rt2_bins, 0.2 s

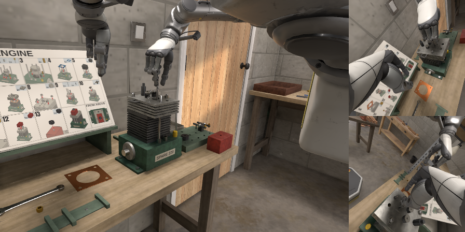R 589 -12 306, -2 7 -100, -23 97 7, 12, tips 15 30 134, 17 71 135, 7 47 81, -11 44 72. L 596 193 351, -1 0 -100, -82 58 1, 11, tips 15 -31 134, 17 -70 136, 6 -47 80, -11 -43 71. Base. Camera 42 512 422, 64 -71 -29, -73 -68 6

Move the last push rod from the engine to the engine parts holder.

0 129 131 125 129 128 131 226 128 128 128 128 128 128 128 128 128 128 128 128 128 128 128 128 128 128 229 128 128 128 128 128 128 128 128 128 128 128 128 128 128 128
